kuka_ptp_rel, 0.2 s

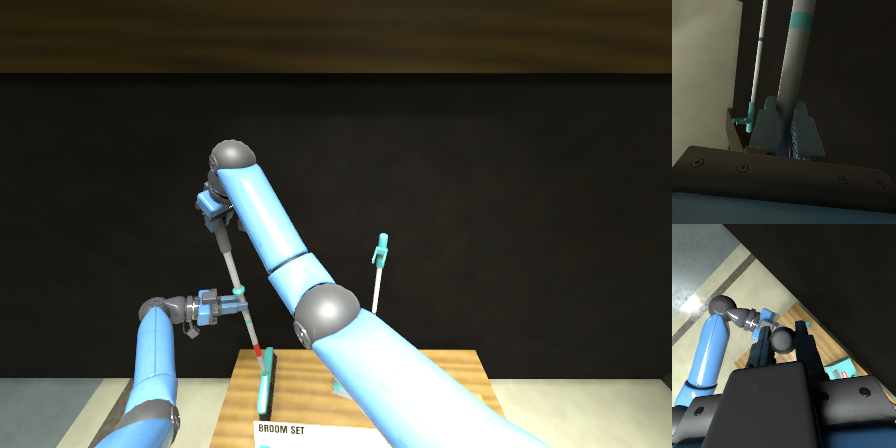R joints -39 76 51 9 -93 -13, 647 292 864, 33 47 -82, 82 -58 0, 25. L joints 29 35 55 72 -96 -92, 647 292 559, 37 -88 -31, 92 39 0, 17. Torso joints 832. Base. Head 0 34. Camera 118 0 1221, 82 0 -57, 0 -100 0

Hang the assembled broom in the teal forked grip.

R: PTP_REL {A1 0.01, A2 0.08, A3 0.16, A4 0.01, A5 -0.21, A6 0.03}
R: GRIP(0.0)
L: PTP_REL {A1 -0.02, A2 -0.10, A3 0.23, A4 0.00, A5 -0.02, A6 0.10}
L: GRIP(0.4)
